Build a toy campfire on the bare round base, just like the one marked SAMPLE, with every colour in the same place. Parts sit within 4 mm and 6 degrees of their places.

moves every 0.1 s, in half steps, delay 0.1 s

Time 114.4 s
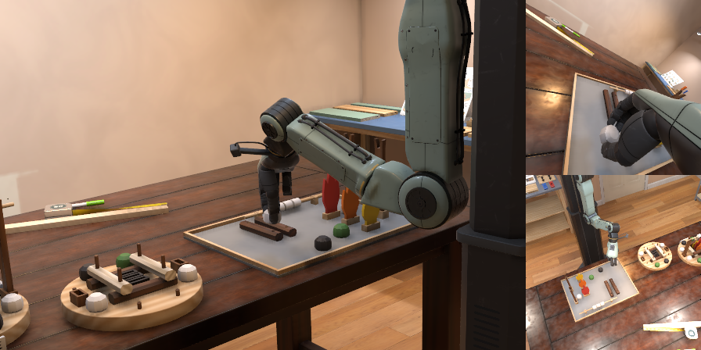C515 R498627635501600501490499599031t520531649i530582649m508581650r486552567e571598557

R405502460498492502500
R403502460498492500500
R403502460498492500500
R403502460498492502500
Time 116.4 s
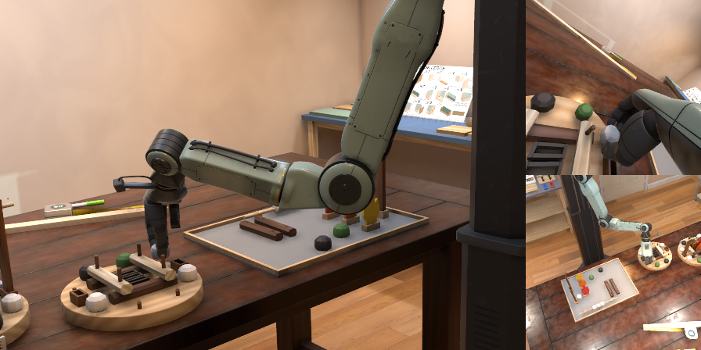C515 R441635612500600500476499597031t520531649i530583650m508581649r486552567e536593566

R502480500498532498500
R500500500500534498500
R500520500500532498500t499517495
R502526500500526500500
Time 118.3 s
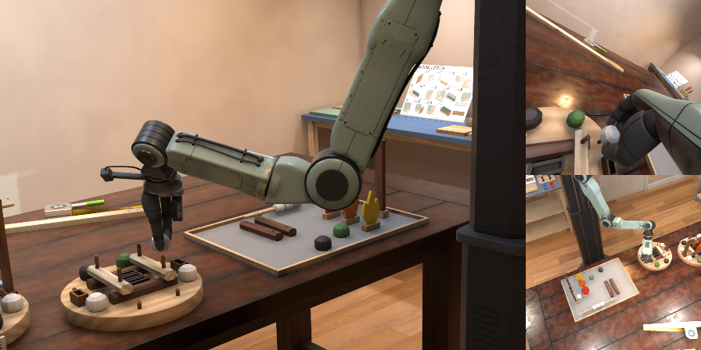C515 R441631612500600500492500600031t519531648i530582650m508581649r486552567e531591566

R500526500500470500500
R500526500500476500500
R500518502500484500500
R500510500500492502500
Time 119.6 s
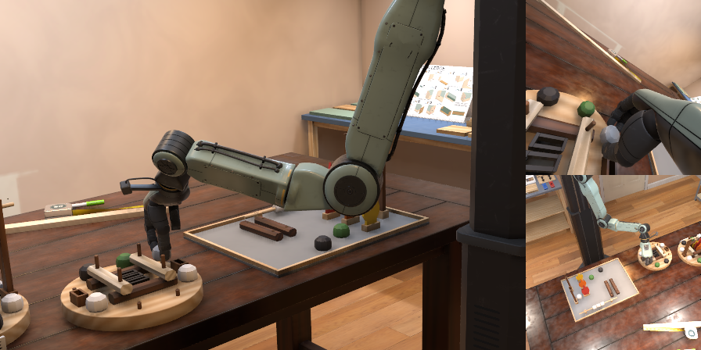C515 R441637612500600500466500594031t519531648i530582650m508581649r486552567e539593566

R502516500500500500500
hold
R500502500
hold
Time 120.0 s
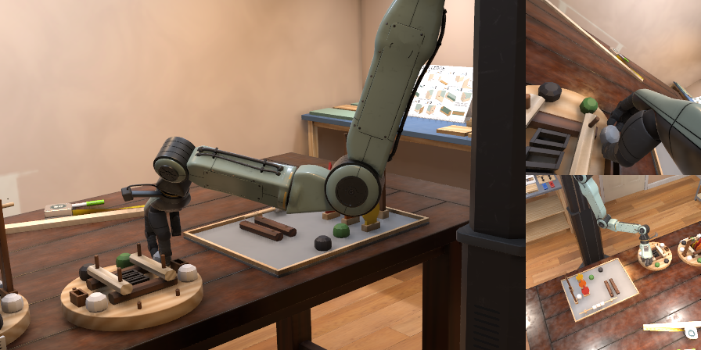C515 R441641612500600500466500594031t519531648i531582650m508581649r486552567e539594566

hold
R500506500
R500510500
R500508500
hold
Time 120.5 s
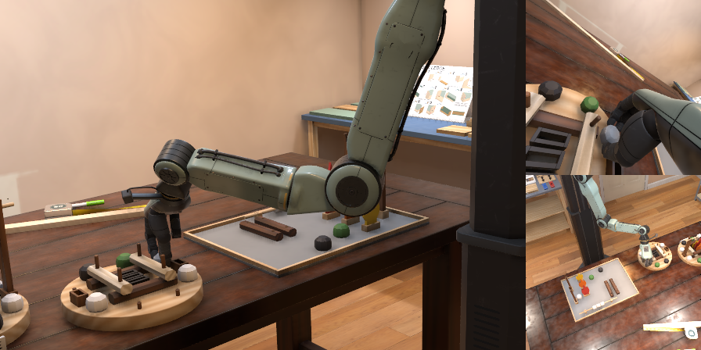C515 R441642612500600500466500594031t519531648i531582650m508581649r486552567e539594566

hold
Rt500509498i500497500m500494498
Rt500499500i500499500m500499500
Ri500501500m500501500
hold
Rt500500499i500502500m500501500
Rt500499500m500501500
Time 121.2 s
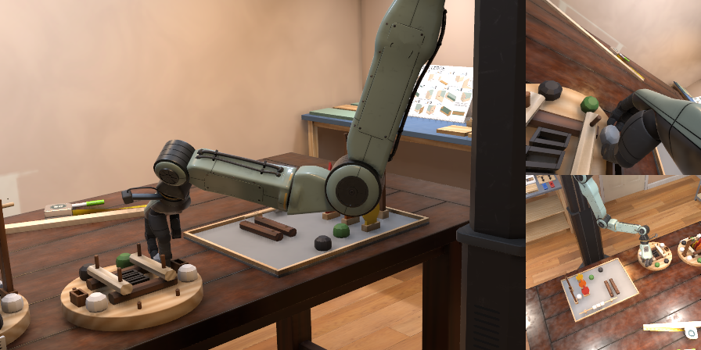C515 R441642612500600500466500594035t519529649i531583650m508582650r486552567e539594566

Rt500497500i500503500m500503500
Ri500502500
R500492500t500499500i500500499m500501500
R500480500t500499500i500499500m500501500r500498505
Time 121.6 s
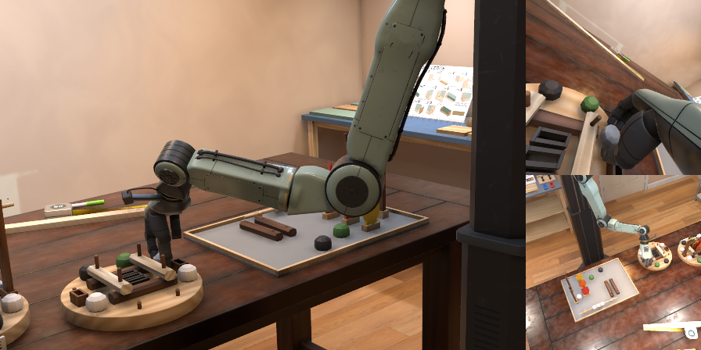C515 R441642612500600500466500594040t519527648i531586650m508585650r486552567e539594566

R500472500r500499506
R500468500i500501500r500499506
R500474500r500499506
Rr500499505
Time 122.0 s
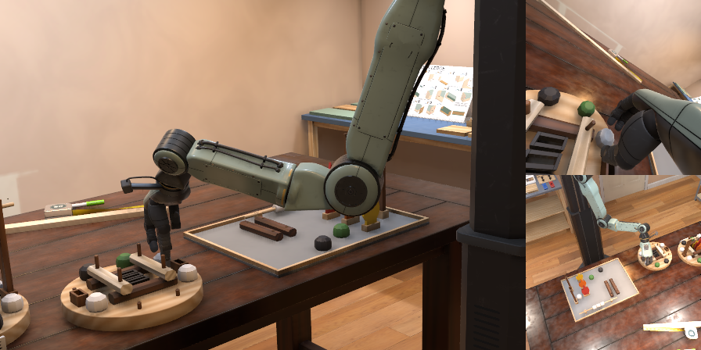C515 R442636612500600500466500594041t519526648i531586650m508586650r486550574e539594566

Rr500498505
hold
hold
R509480511500508500500t500503500i500498500m500497500
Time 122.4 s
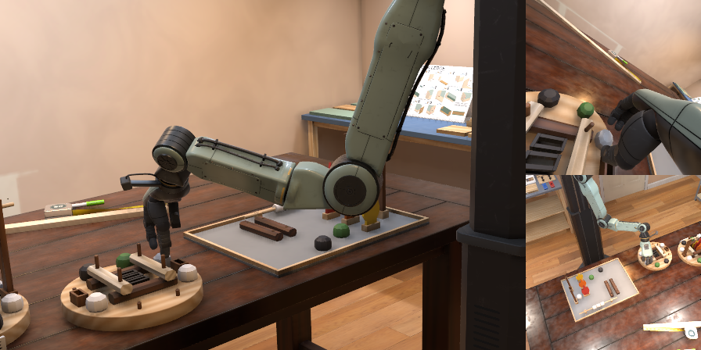C515 R441635612500600500466500594041t519526648i531586649m508586650r486548579e539593566

R518462525500516500500t500504500i500496500m500496500
R527466540500522500500m500496500
R536480552500528498500t500499500i500501500m500499500
R540490557500532498500t501504499i499499500m500498499r500500499
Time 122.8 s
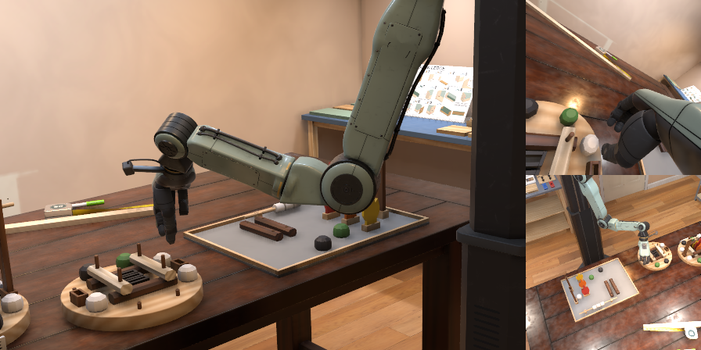C515 R446629619500600500479500598034t519530648i531583649m508582650r486548580e538593568

R544498563500534500500t500500501i500500501m500499500r501500500
R551504571500534500500t500501500i500501500
R555506578502532498500t500506499i500497499m500497499r500501498
R558506582502532498500t500501500i500498500m500499500r499500500
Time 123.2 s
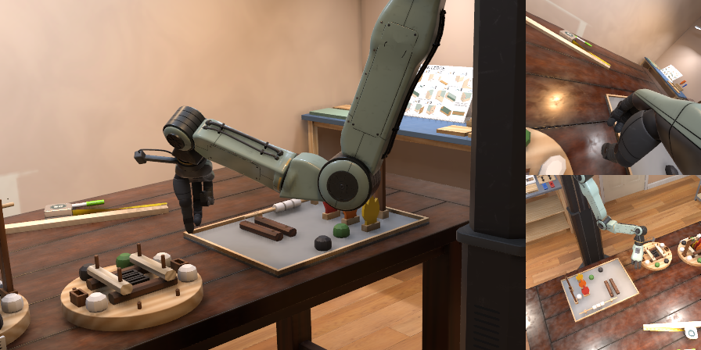C515 R457629633500600499505501600033t519531648i531584650m508581650r487548579e538593571

R558506582500534500500t500505500i500496500m500498500r500500499
R558506582500534500500t500497501i500500501m500502501r500500502
R558506582502532498500
R558506582502532498500i500501500r500500501
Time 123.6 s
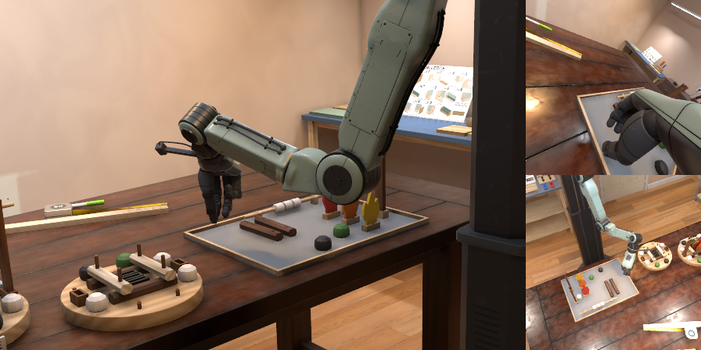C515 R470630652499600499530502595028t520533649i531581650m508580650r487548579e538592577

R558504582502534500500
R558506580502534500500
R557506578502532498500
R551508571502534498500
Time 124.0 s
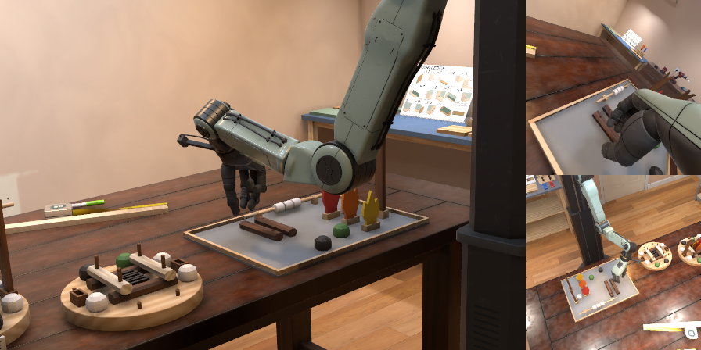C515 R484632670499600499553501585031t519531649i531581650m508581650r487548580e536589586

R544510563502534500500
R540516557500530500500
R538524552500526498500
R527532538502522498500
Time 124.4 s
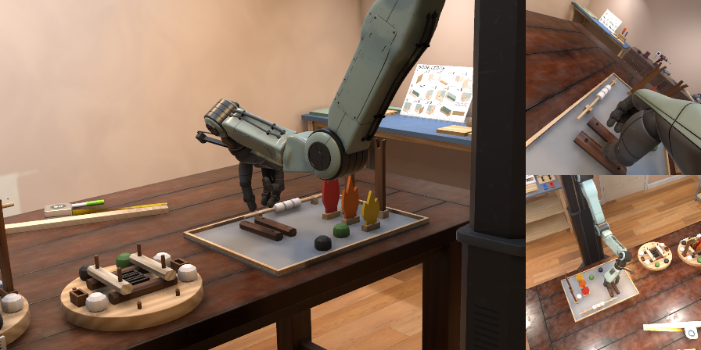C515 R494635684499600499572501569031t519531649i531581650m508581650r487548580e534585596

R516536523502516500500
R507524510502508500500
hold
hold
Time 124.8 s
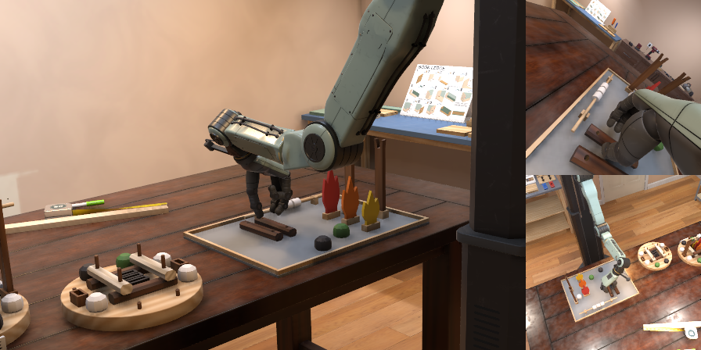C515 R497641688500600499579501561031t519531649i531581650m508581650r487548580e532582601

hold
hold
hold
R500518500
R500534500
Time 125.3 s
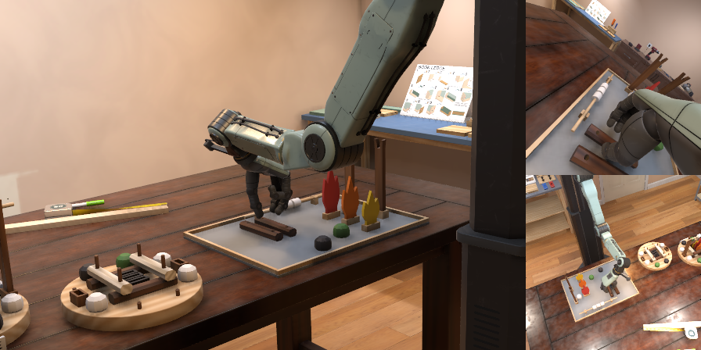C515 R497641688500600500579500561031t519531649i531581650m508581650r487548580e532582601

R500534500
R500526500
R500514500
hold
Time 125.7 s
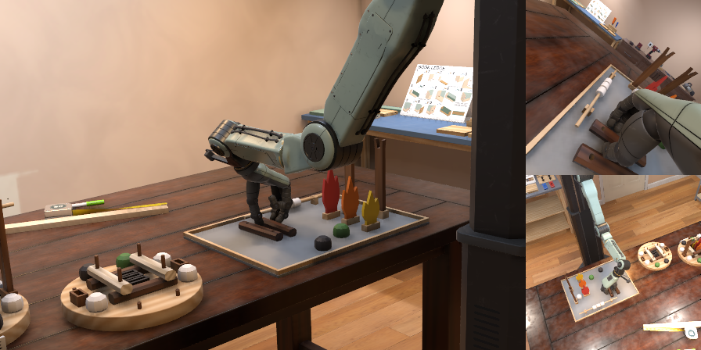C515 R497648688500600500579500561031t519531649i531581650m508581650r487548580e532582601

hold
Rt500502500i500499500m500498500
Rt500506500i500495500m500495500
Rm500495500
Rt500505500i500495500m500495500
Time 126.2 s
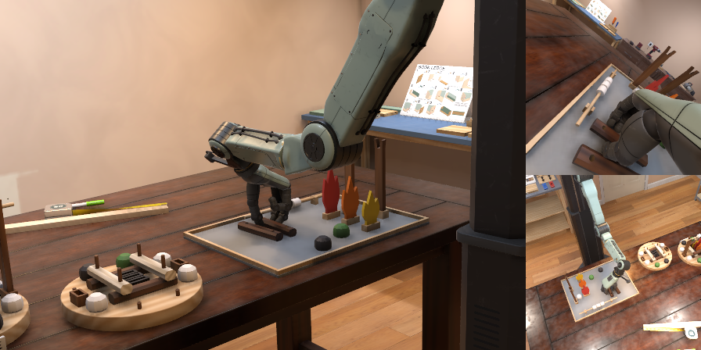C515 R497648688500600500579500561027t520533649i531580650m508579650r487548580e532582601

Rt500499500i500495500m500500499
Rt501509498i499496499m500496498r500500499
Rt502519494i499493497m500492496r500500496
Rt503527491i498490496m499488496
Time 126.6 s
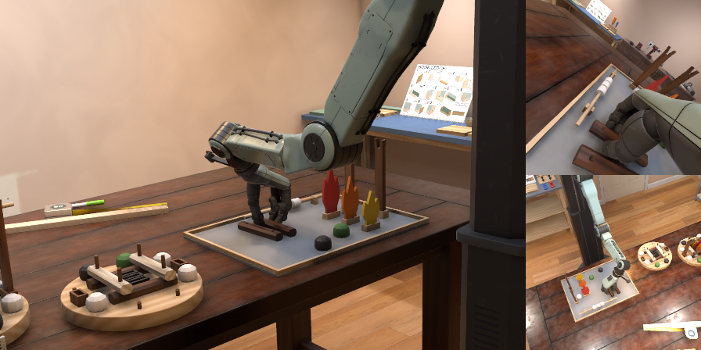C515 R497648688500600500579500561022t519535649i531575650m508576649r487548579e532582601

R500498500r500500496
R500488500t502524492i498488497r500500497
R500474496r500500497
R491456479500492500500i499488496r500501497
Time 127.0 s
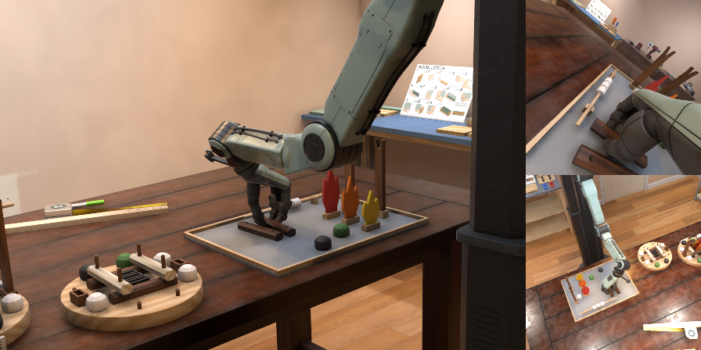C515 R497647688500600500579500561019t520538648i530576650m508576650r487549574e532582601

R479446461500484500500
R473454450500476500500r500501497
R470470444500470498500
R466482436498468498500r500501497
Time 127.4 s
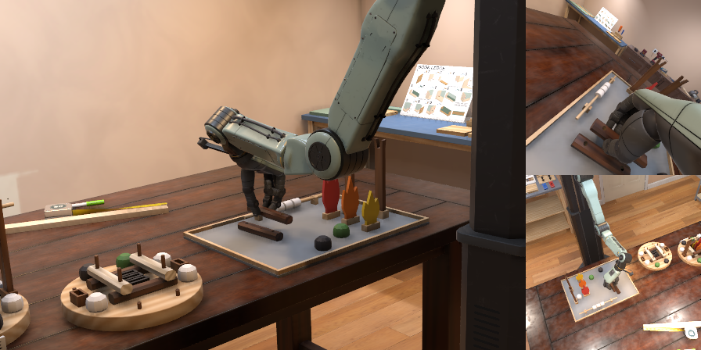C515 R493637681499600500571500570019t520537648i531576650m508576650r487550571e534586595

R459484429498468500500
R455484421500468500500
R454484415500468500500r500501499
R452486411498468500500
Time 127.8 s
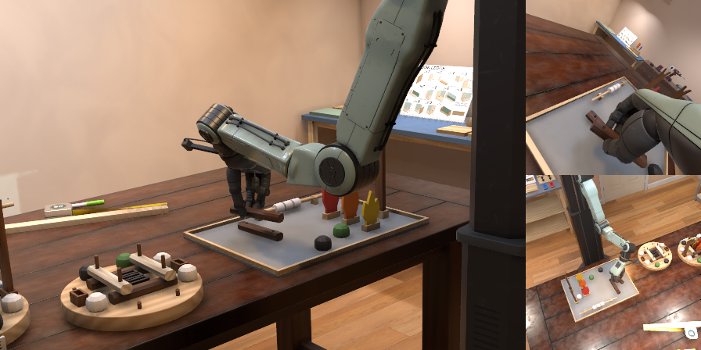C515 R484633665500600500552499586019t520537648i531576650m508576650r487551568e538590584

R452486411498468500500
R452484413498468500500
R450484413498470502500
R450484413498470502500
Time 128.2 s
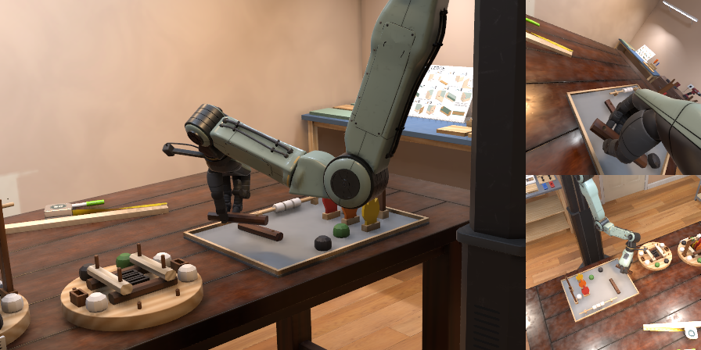C515 R473629646501600501529499596019t520537648i531576650m508576650r487551567e541593575

R452484411498468500500
R452484411498468500500
R452486413498468500500
R450484413498468500500
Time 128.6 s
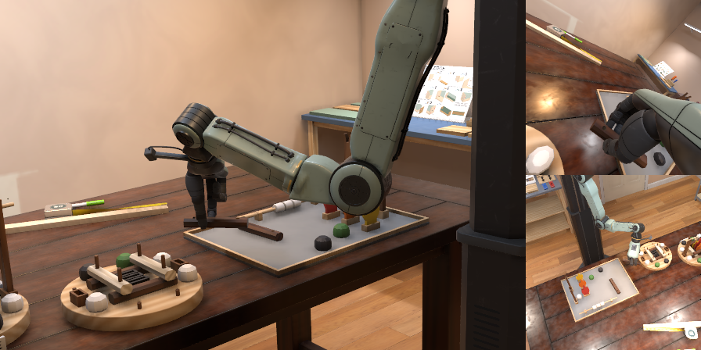C515 R462626626500600501505499600019t520537648i531576650m508576650r487551567e542594568

R450484413498470500500
R450484413498470500500
R450484411498468500500
R452484411498468500500
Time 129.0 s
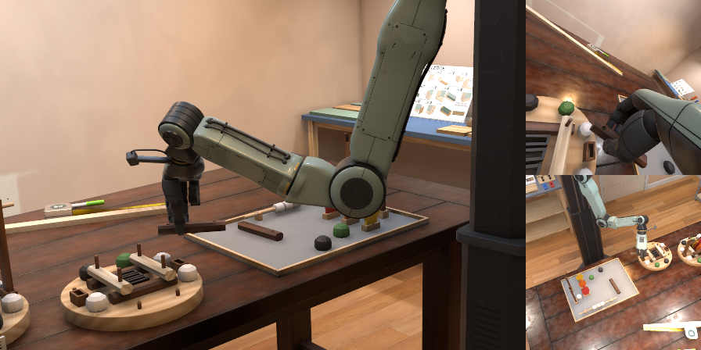C515 R451622607501600501481499598019t520537648i531576650m508576650r487551567e540594564

R452484415498468500500
R457486423498468502500t501524492
R461492432498466502500
R466502438498468500500
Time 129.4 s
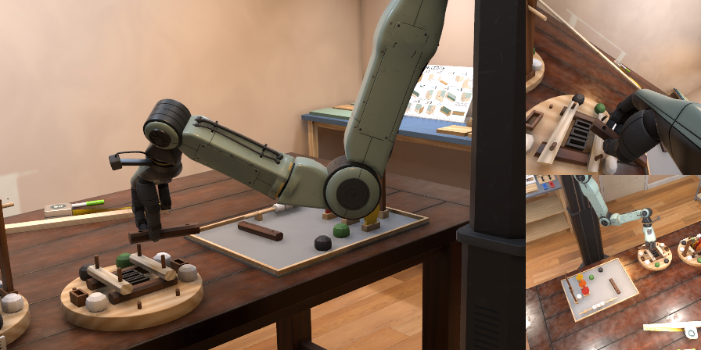C515 R440619588500600501457499591019t520537648i531576650m508576650r487551567e537593560

R468510440498474500500
R475522454498480500500
R484532471498484500500
R491522489498490502500
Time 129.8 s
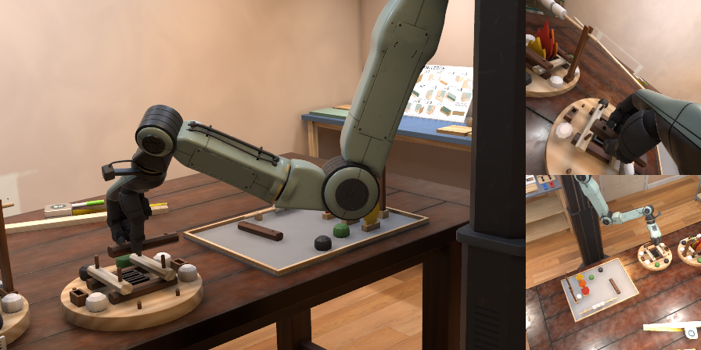C515 R433621575501600500440500580019t519537648i531576650m508576650r487551567e535593558

hold
R502500502
hold
Rr499499504
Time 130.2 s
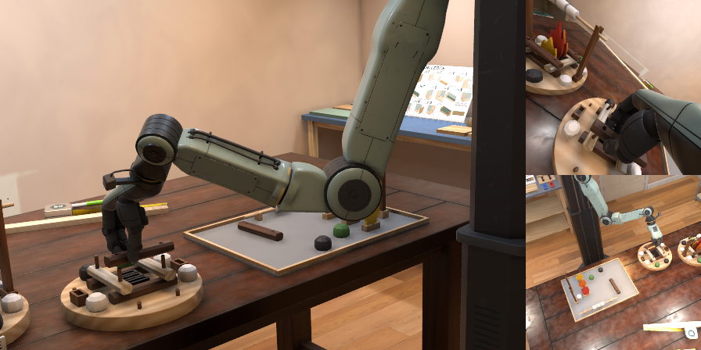C515 R432624574500600500436500577019t519537648i531576650m508576650r487551567e536593558

hold
Rr500498503
Rr500498502
Rr500498502
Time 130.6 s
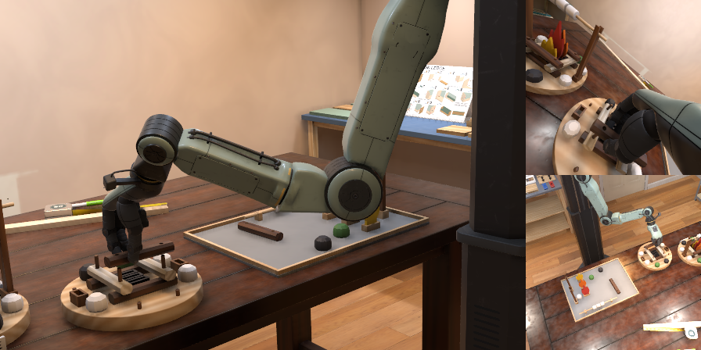C515 R432624573500600500436500577019t519537648i531576650m508576650r486550571e536593558

Rr500498502
Rr501498502
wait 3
R500504498504502498500
R500510498508502497500
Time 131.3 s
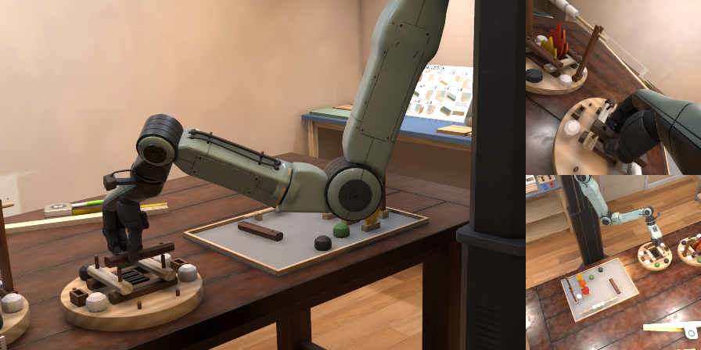C515 R432624573500600500436500577019t519537648i531576650m508576650r487547574e536593558

R500514498
R500514500502500500500
R500510502
hold
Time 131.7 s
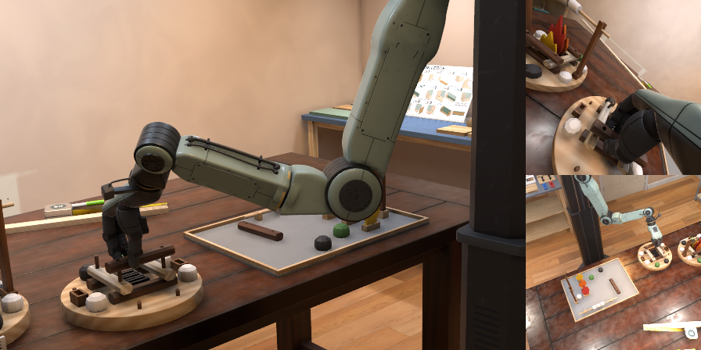C515 R432627573501600503437498578019t519537648i531576649m508576650r487547574e536593557

hold
hold
R500512500
R500524500
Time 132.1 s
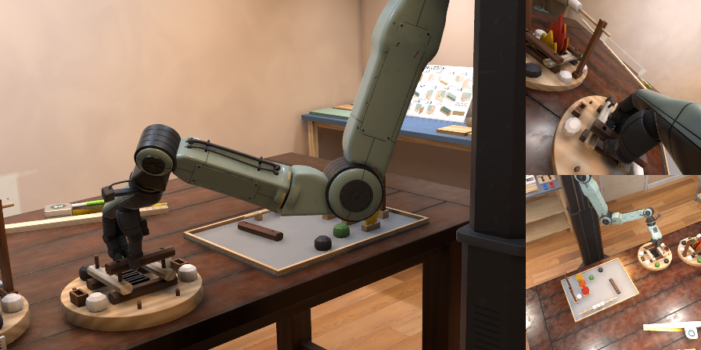C515 R432628573501600503437498578019t519537648i531575649m508576650r487547574e537593557

R500524500
R500518500
hold
R502502500
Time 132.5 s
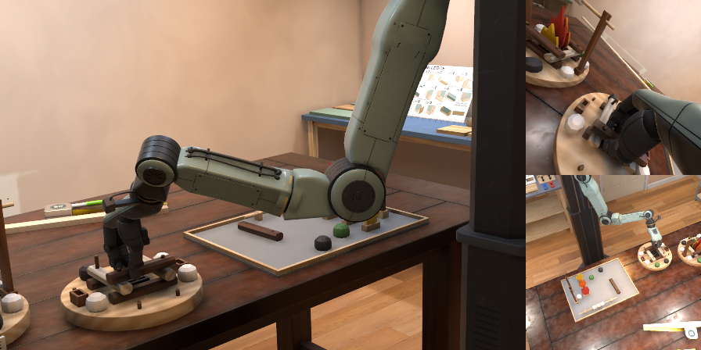C515 R432632573501600504437498578019t519537648i531575649m508576650r487547574e538593557

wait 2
Rt501518495i499491498m500491497r500498501
Rt500506498i500497499m500497499r500499500
Rt500499500i500501500m500501500r500501500
hold
Ri500501500m500501500r500501500
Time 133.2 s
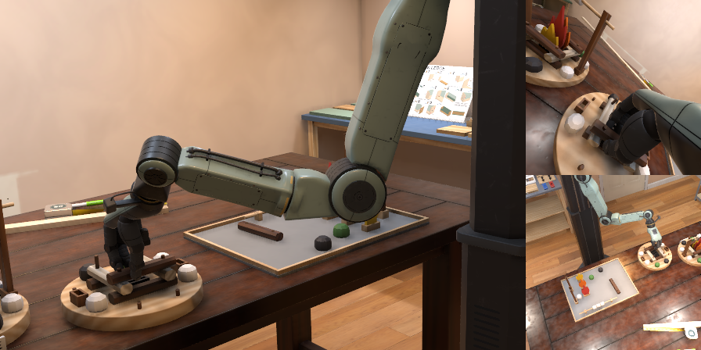C515 R432632573501600503437498578021t519536649i531576650m508576650r487545575e538593557

Rt500499500i500501500m500501500
Rt500498500i500503500m500503500
Rt500496500i500504500m500504500
Ri500502500m500503500
Rm500501500r500501502
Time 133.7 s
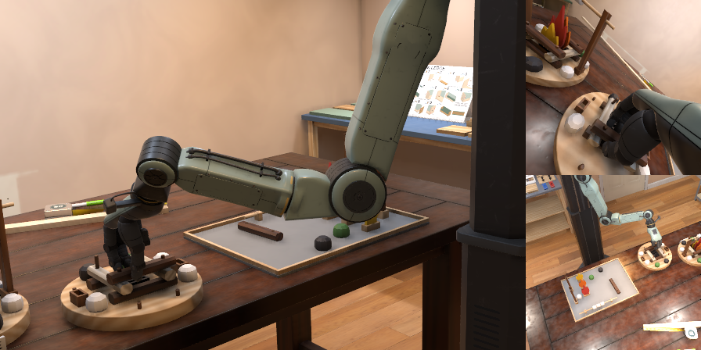C515 R432633573501600503437498578030t519532649i531581650m508581650r487547575e538593557

Rr500501504
R500492500i500501500r500501504
R500484500
R498476500
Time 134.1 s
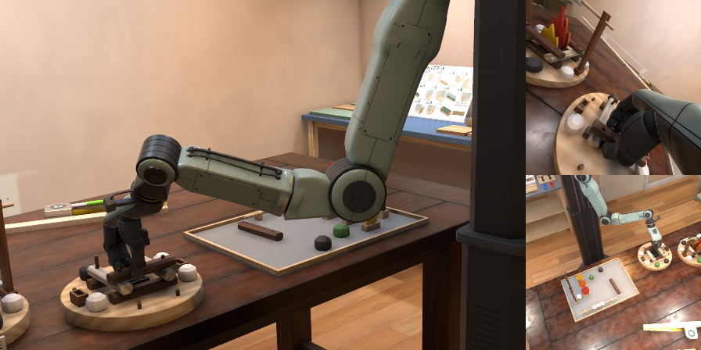C515 R432631573501600504437498578031t519531649i531581650m508582650r487548578e538593557

R502468504500502500500r500500501
R516458525500510500500
R529456548500520500500
R534470554500530500500
